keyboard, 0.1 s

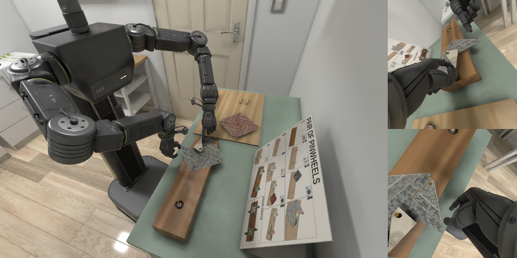R -111 605 522, 32 80 50, -43 60 -67, 11, tips 13 23 105, 13 56 106, 5 37 62, -8 34 56, -18 33 50. L 22 617 634, 0 100 -3, 6 3 100, 0, tips 27 -66 80, 24 -92 102, 5 -34 54, -8 -31 49, -18 -31 46. Base. Camera 1438, -4 67 74, 100 6 0

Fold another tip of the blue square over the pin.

R> d6 f8 w3 e2 x2 thumb 0 2 -1 index 0 -1 -1 L> d1 f3 s1
